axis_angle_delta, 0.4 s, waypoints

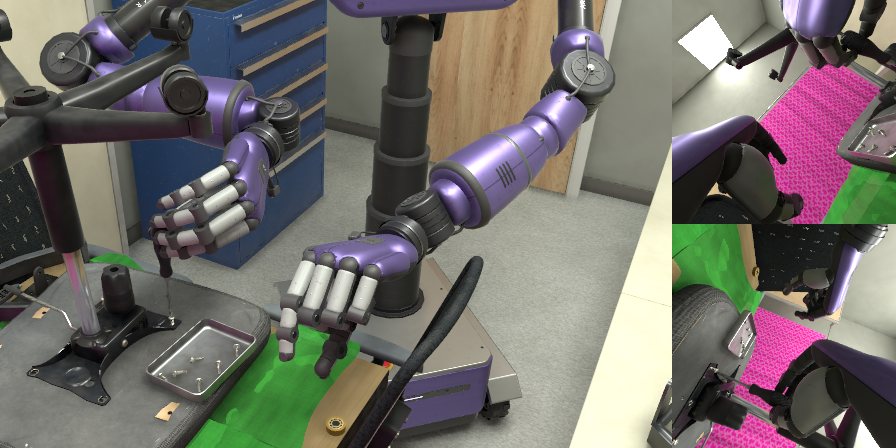R 535 -651 919, 19 -94 -27, 98 18 5, 26, tips 26 55 218, 37 107 219, 7 108 219, -21 102 213, -48 106 191. L 811 -475 846, 55 -51 -66, -27 64 -72, 45, tips 27 -33 218, 27 -131 220, 11 -76 130, -17 -70 116, -37 -68 104. Camera 1647 -705 1605, -81 26 -52, 29 96 2

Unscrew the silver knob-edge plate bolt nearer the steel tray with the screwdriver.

right position: 0.0 0.0 0.0; rotation: 0.04 0.93 -0.37 0.1; gripper: 1.1; thumb: 0.2 2.7 -0.8; index: -0.1 -2.0 -0.7; middle: 0.0 -0.8 -0.3; ring: 0.0 0.0 0.0
left position: 0.0 -0.1 -0.1; rotation: 0.26 0.73 0.63 0.3; thumb: 0.0 0.0 0.0; index: 0.0 0.0 0.0; middle: 0.0 0.0 0.0; ring: 0.0 -0.1 0.0; little: 0.0 0.0 0.0
